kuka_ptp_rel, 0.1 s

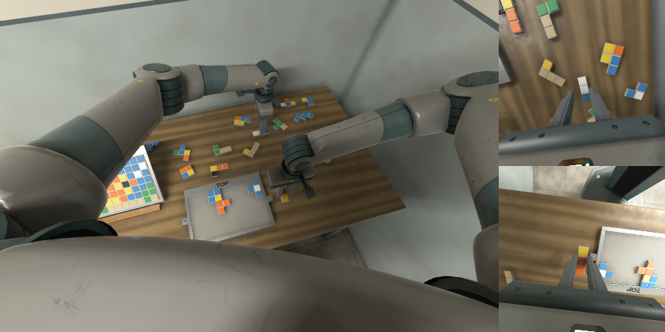R joints 78 22 -118 122 61 -70 -93, 398 -69 86, 0 0 -100, -38 92 0, 23. L joints 69 9 -94 57 -103 73 -20, 695 43 54, -2 0 -100, 95 33 -2, 38. Torso joints 864. Base. Head 9 62. Camera 122 8 770, 46 7 -88, 15 -99 0

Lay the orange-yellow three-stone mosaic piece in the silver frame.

R: PTP_REL {A1 -1.01, A2 -3.64, A3 0.72, A4 -0.72, A5 0.13, A6 -1.46, A7 2.70}
R: GRIP(0.0)
L: PTP_REL {A1 -0.19, A2 -0.30, A3 0.05, A4 -0.75, A5 0.00, A6 -0.16, A7 0.01}
